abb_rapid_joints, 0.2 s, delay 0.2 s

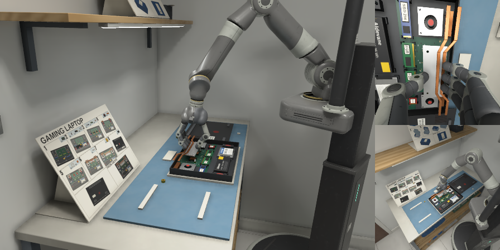R joints -41 40 6 109 -19 30 18, 446 383 87, 9 5 -99, 87 49 10, 30, tips 0 -33 176, 30 20 179, 0 20 179, -30 20 179. Torso joints 872. Base. Camera -390 1315 593, 64 -70 -32, -73 -68 2
MoveAbsJ [-40.7,40.3,5.7,108.7,-19.3,30.0,18.2], vmax, fine, tool0;
g_MoveTo 29.5;
Set_thumb [0.0,-33.1,176.1];
Set_index [30.3,19.9,178.5];
Set_middle [0.0,19.8,178.8];
Set_ring [-30.3,19.9,178.6];
Set_torso [872.5];
Set_base [0.0,0.0,0.0];

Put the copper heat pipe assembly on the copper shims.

MoveAbsJ [-41.2,41.0,5.6,109.6,-19.0,28.8,19.1], vmax, fine, tool0;
g_MoveTo 14.8;
Set_thumb [0.0,-7.1,167.1];
Set_index [30.3,6.0,173.5];
Set_middle [0.0,7.7,174.0];
Set_ring [-30.3,7.3,173.8];
